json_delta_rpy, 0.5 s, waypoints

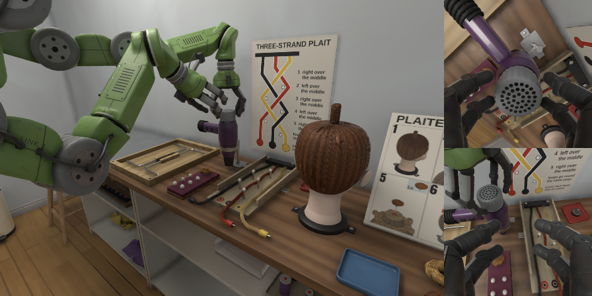R 551 -90 281, 77 1 -64, 0 -100 0, 40, tips 18 -28 147, 18 28 146, -18 28 147, -18 -28 147. L 678 -24 227, 0 -1 -100, 82 -57 0, 61, tips 19 38 146, 18 -38 147, -18 -38 146, -18 38 146. Base. Camera 47 -635 419, 65 67 -35, 71 -71 -4

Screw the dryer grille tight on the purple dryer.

{"right": {"position": {"x": 0.0, "y": 0.1, "z": 0.0}, "thumb": {"thumb_x": 0.0, "thumb_y": -0.6, "thumb_z": 0.0}, "index": {"index_x": 0.0, "index_y": 0.1, "index_z": -0.1}, "middle": {"middle_x": 0.0, "middle_y": 0.1, "middle_z": -0.1}, "ring": {"ring_x": 0.0, "ring_y": 0.2, "ring_z": 0.0}}, "left": {"position": {"x": -0.4, "y": -0.1, "z": 0.0}, "rotation": {"roll": 0.3, "pitch": 0.3, "yaw": 64.3}, "grip": 0.49, "thumb": {"thumb_x": 0.3, "thumb_y": -0.2, "thumb_z": 0.0}, "index": {"index_x": 0.0, "index_y": -0.3, "index_z": 0.0}, "middle": {"middle_x": 0.0, "middle_y": -0.3, "middle_z": 0.0}, "ring": {"ring_x": 0.0, "ring_y": 1.0, "ring_z": 0.0}}, "base": {"forward": 0.4, "left": -0.5, "turn_left": 0.0}}
